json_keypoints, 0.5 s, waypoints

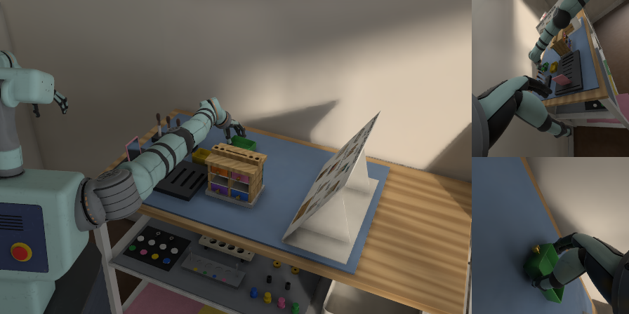R 746 -476 808, -14 -31 -94, 91 -42 0, 53, tips 13 6 105, 18 72 105, 3 72 105. L 541 103 1017, 2 -9 -100, -26 96 -9, 69, tips 12 1 105, 18 -80 105, 3 -80 105. Base. Camera -749 -574 1799, 82 5 -58, 8 -100 2
{"right": {"points": [763.2, -438.0, 920.7, 712.6, -460.3, 808.1, 779.1, -491.2, 808.2], "thumb": [13.0, 6.4, 104.7], "index": [17.8, 72.2, 105.5], "middle": [3.5, 72.5, 105.5]}, "left": {"points": [538.5, 113.0, 1136.8, 529.6, 145.2, 1013.3, 552.6, 59.9, 1021.2], "thumb": [12.5, 1.4, 104.6], "index": [17.6, -79.6, 105.3], "middle": [3.2, -80.2, 105.2]}, "base": [0.0, 0.0, 0.000]}

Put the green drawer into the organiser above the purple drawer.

{"right": {"points": [762.9, -438.2, 928.6, 719.2, -463.5, 816.0, 772.0, -488.1, 816.1], "thumb": [13.9, 23.3, 102.7], "index": [17.0, 60.8, 104.4], "middle": [3.4, 65.6, 104.4]}, "left": {"points": [538.7, 113.1, 1136.6, 529.8, 145.2, 1013.1, 552.8, 60.1, 1021.1], "thumb": [12.4, 1.4, 104.6], "index": [17.6, -79.7, 105.3], "middle": [4.0, -79.7, 104.7]}}
